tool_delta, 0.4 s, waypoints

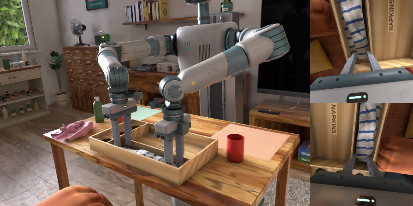R -146 417 898, -2 100 -2, -64 -3 -77, 44. L 38 436 745, -1 100 -1, 64 2 77, 44. Base. Camera 460, -2 28 96, 100 6 0

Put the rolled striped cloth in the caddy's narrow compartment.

R488499493501499500501 L500500499500500500500 B500500500
